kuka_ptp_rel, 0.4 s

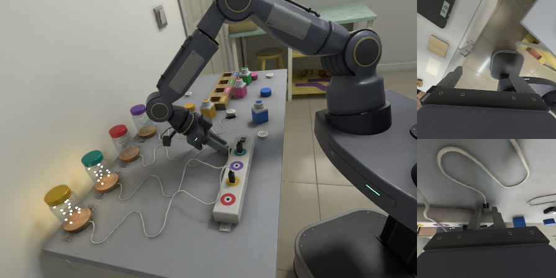R joints 1 55 -7 73 -8 91 11, 440 -223 852, -64 10 -76, -15 -99 0, 26. L joints 7 -6 -1 104 -20 80 -5, 334 338 1073, 0 0 -100, 0 -100 0, 110. Torso joints 484. Base. Camera 542 347 1296, -9 -81 -58, -95 24 -19

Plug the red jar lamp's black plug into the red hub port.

R: PTP_REL {A1 0.21, A2 0.56, A3 -0.04, A4 -0.20, A5 -0.05, A6 -0.29, A7 -0.11}
R: GRIP(0.0)
